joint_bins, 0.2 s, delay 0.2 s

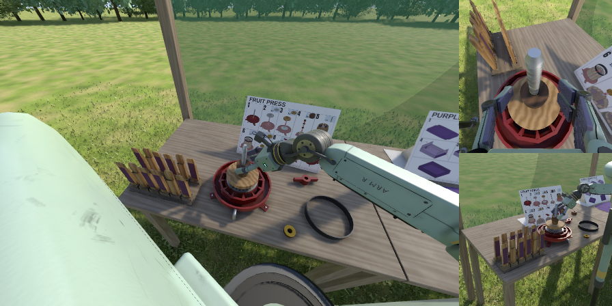R joints 57 101 -81 134 -62 46 -21, 552 240 936, -2 70 -71, 100 5 1, 81. Torso joints 618. Base. Camera 220 52 1352, 56 45 -70, 62 -78 0

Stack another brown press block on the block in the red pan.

140 119 131 114 136 143 110 173 128 128 128 128
